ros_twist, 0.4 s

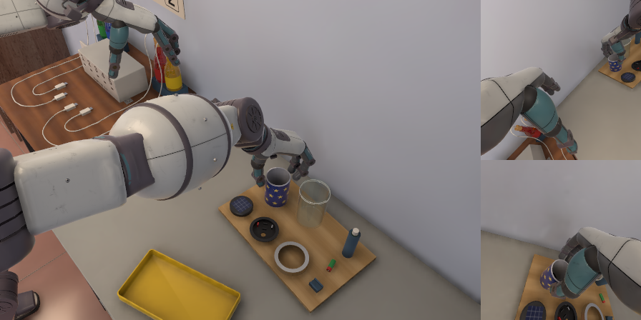R 904 -313 98, -1 1 -100, 100 -1 -1, 63, tips 22 16 153, 30 99 155, 6 100 155. L 693 -26 275, 0 0 -100, -100 0 0, 119, tips 21 14 152, 30 -130 154, 6 -130 154. Camera 588 -840 809, 26 62 -74, 92 -39 0

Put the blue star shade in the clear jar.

right_twist: {linear: {x: 0.000, y: 0.000, z: 0.000}, angular: {x: 0.00, y: 0.00, z: 0.00}}
right_gripper: {position: 0.051}
right_thumb: {thumb_x: -0.001, thumb_y: 0.011, thumb_z: 0.000}
right_index: {index_x: 0.000, index_y: -0.017, index_z: 0.000}
right_middle: {middle_x: 0.000, middle_y: -0.017, middle_z: 0.000}
left_twist: {linear: {x: 0.000, y: 0.000, z: 0.000}, angular: {x: 0.00, y: 0.00, z: 0.00}}
left_gripper: {position: 0.119}
left_thumb: {thumb_x: 0.000, thumb_y: 0.000, thumb_z: 0.000}
left_index: {index_x: 0.000, index_y: 0.000, index_z: 0.000}
left_middle: {middle_x: 0.000, middle_y: 0.000, middle_z: 0.000}
